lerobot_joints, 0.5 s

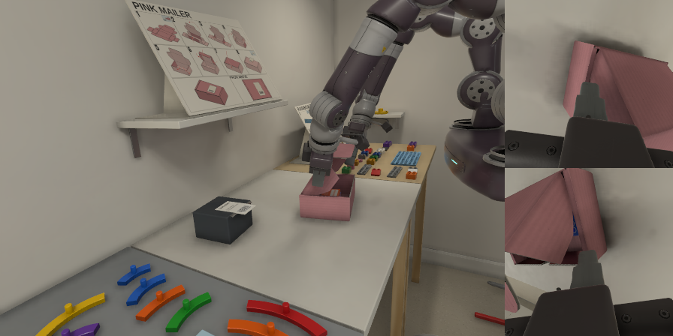R joints 9 4 51 101 63 32 -62, 407 -139 906, 20 44 -87, -2 -89 -46, 0. L joints 5 7 51 88 55 35 -45, 460 116 921, 22 -45 -87, 6 -88 47, 0. Torso joints 689. Base. Camera 300 879 1181, 40 -88 -27, -92 -39 -8
{"right_j1.pos": 9.2, "right_j2.pos": 4.0, "right_j3.pos": 50.5, "right_j4.pos": 101.1, "right_j5.pos": 63.0, "right_j6.pos": 31.9, "right_j7.pos": -62.2, "right_grip.pos": 0, "left_j1.pos": 4.7, "left_j2.pos": 7.3, "left_j3.pos": 51.4, "left_j4.pos": 88.1, "left_j5.pos": 55.4, "left_j6.pos": 34.6, "left_j7.pos": -45.0, "left_grip.pos": 0, "t1.pos": 689.2, "forward.pos": 0.0, "left.pos": 0.0, "turn_left.pos": 0.0}

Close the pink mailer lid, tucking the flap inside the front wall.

{"right_j1.pos": 0.9, "right_j2.pos": -11.5, "right_j3.pos": 49.6, "right_j4.pos": 119.6, "right_j5.pos": 68.4, "right_j6.pos": 28.1, "right_j7.pos": -62.8, "right_grip.pos": 0, "left_j1.pos": -4.6, "left_j2.pos": 16.8, "left_j3.pos": 44.3, "left_j4.pos": 76.8, "left_j5.pos": 48.2, "left_j6.pos": 39.1, "left_j7.pos": -29.2, "left_grip.pos": 0, "t1.pos": 690.7, "forward.pos": -0.1, "left.pos": 0.0, "turn_left.pos": 0.0}
